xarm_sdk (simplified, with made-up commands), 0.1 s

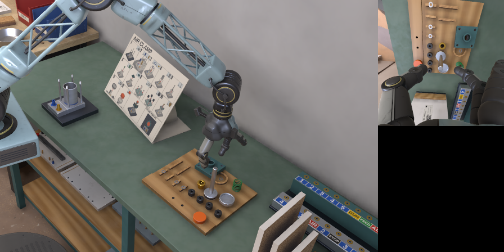R 666 -372 190, -1 1 -100, 97 25 0, 64, tips 0 -45 175, 30 123 159, 0 42 178, -30 125 157. Camera -98 -1224 1187, 48 63 -61, 84 -54 10
arm.set_servo_cartesian([665.9, -372.1, 190.1, -179.9, -0.8, 104.6])
arm.set_gripper_position(357)
arm.move_thumb(0.0, -44.9, 175.4)
arm.move_index(30.3, 122.8, 158.8)
arm.move_middle(0.0, 42.4, 177.7)
arm.move_ring(-30.3, 124.6, 156.9)

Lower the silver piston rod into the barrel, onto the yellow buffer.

arm.set_servo_cartesian([670.3, -386.0, 186.1, -180.1, -0.4, 104.6])
arm.move_thumb(0.0, -45.0, 175.4)
arm.move_index(30.3, 124.6, 157.2)
arm.move_middle(0.0, 43.0, 177.7)
arm.move_ring(-30.3, 124.2, 157.3)
